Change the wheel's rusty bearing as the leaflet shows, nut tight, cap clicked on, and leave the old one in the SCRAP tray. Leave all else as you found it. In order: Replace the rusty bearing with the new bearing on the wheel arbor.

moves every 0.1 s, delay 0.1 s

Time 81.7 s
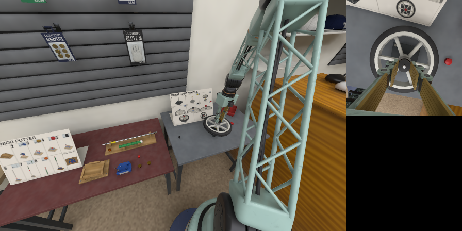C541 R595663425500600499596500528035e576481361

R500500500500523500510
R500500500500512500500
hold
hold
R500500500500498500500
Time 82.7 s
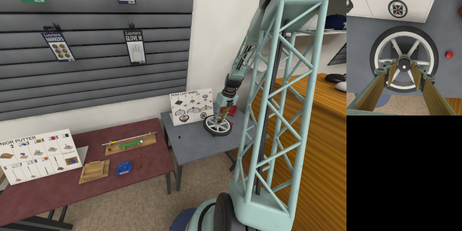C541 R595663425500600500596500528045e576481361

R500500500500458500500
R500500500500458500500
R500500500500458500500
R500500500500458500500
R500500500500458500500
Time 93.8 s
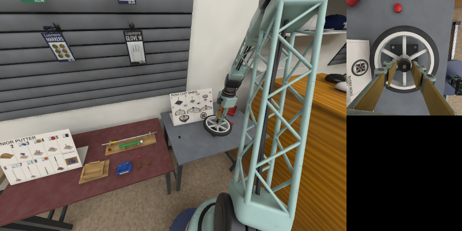C541 R595663425500600500516500401045e576481361

R500501500500501500460
R500501500500500500460
R500500500500500500460
R500499500500500500460
R500499500500500500490
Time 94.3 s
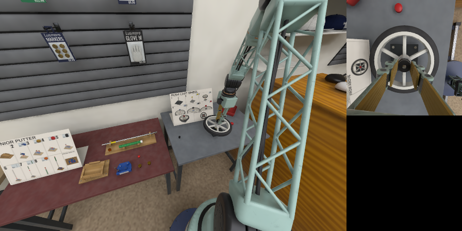C541 R595663425500600500516500401035e576481361

R500499500500500500490
R500499500500500500490
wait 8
R500498500500518500500
R500498500500535500500
R500499500500543500500
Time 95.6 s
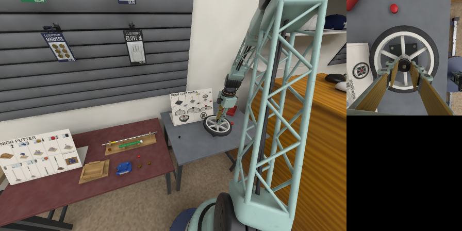C541 R595663425500600500500500400034e576481361

R500499500500543500500
R500499500500543500500
R500499500500543500500
R500499500500542500500
R500499500500542500500
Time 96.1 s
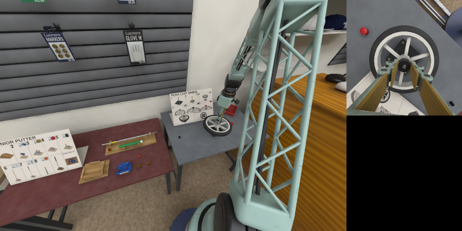C541 R595663425500600500430500429034e576481361

R500499500500543500500
R500499500500543500500
R500499499500543500500
R500499499500543500500
R500499500500543500500
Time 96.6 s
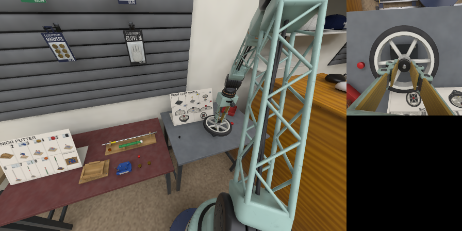C541 R595663425500600500400500498034e576481361

R500499500500543500500
R500499500500543500500
R500499499500543500500
R500499500500543500500
R500499500500542500500
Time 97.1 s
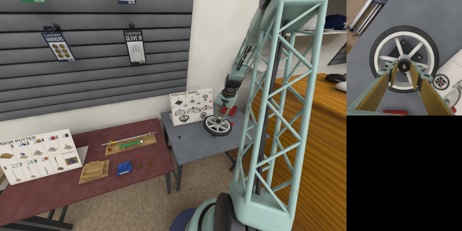C541 R595664425500600500428500569034e576481361

R500499500500542500500
R500499500500543500500
R500499500500543500500
R500499500500543500500
R500499500500543500500
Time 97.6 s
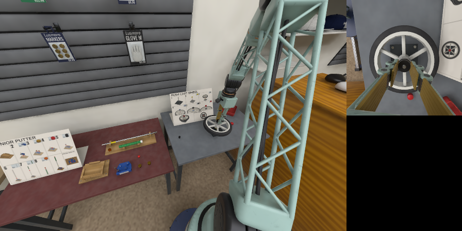C541 R595664425500600500496500600034e576481361

R500499500500543500500
R500499500500543500500
R500499500500543500500
R500499500500543500500
R500499500500543500500
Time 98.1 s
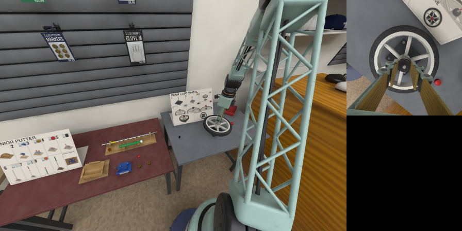C541 R595664425500600500567500574034e576481361

R500499500500543500500
R500499500500543500500
R500499500500542500500
R500499500501534500500
R500498500501524500510
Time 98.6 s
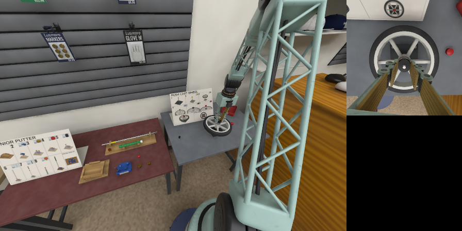C541 R595664425500600500600500507035e575482362

R500498500500513500500
hold
hold
R500501500500498500500
R500501500500486500500
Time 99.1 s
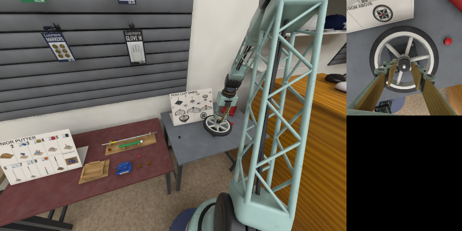C541 R595663425500600500600500491045e575481361

R500500500500470500500
R500500500500460500500
R500500500500457500500
R500500500500457500500
R500500500500458500500
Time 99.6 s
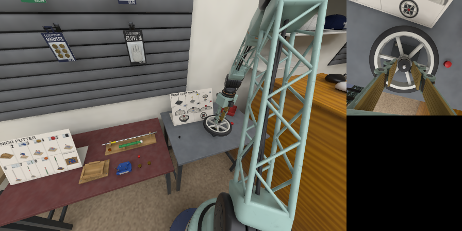C541 R595663425500600500588500548045e575481361

R500500500500458500500
R500500500500458500500
R500500499500458500500
R500500500500458500500
R500500500500458500500
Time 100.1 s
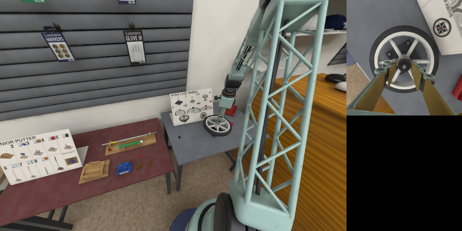C541 R595663425500600500531500595045e576481361

R500500500500458500500
R500500500499458500500
R500500500499457500500
R500500500500458500500
R500500500500458500500
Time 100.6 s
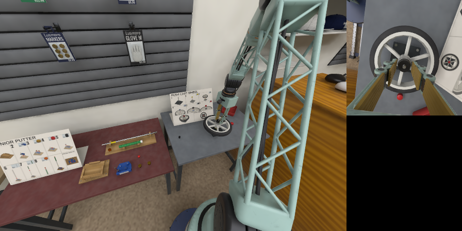C541 R595663425500600500456500590045e576481361

R500500500500458500500
R500500500500458500500
R500500500500458500500
R500500500500458500500
R500500500500458500500
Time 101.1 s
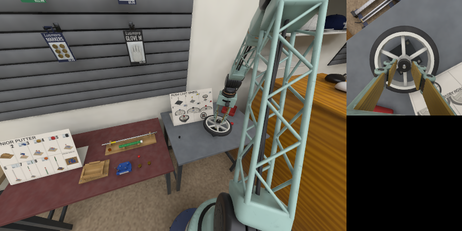C541 R595663425500600500406500534045e576481361

R500500500500458500500
R500500500500458500500
R500500500500457500500
R500500500500458500500
R500500500500458500500
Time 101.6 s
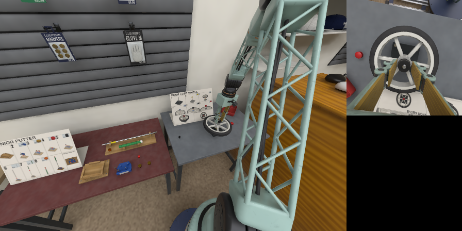C541 R595663425500600500409500459045e576481361

R500500500500458500500
R500500500500458500500
R500500500500458500500
R500500500500458500500
R500500500500458500500
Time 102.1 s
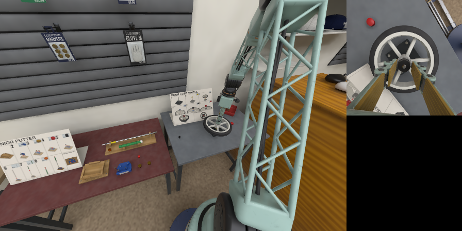C541 R595663425500600500462500408045e576481361

R500500500500458500500
R500500500500465500500
R500500500500481500500
hold
hold
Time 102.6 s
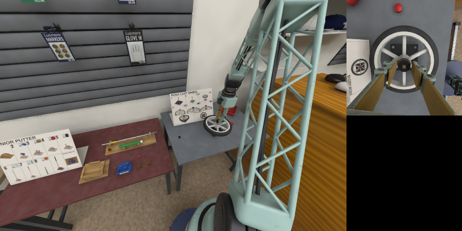C541 R595663425500600500516500401045e576481361

R500500500500501500460
R500500500500500500460
R500500500500500500460
R500500500500500500460
hold
hold
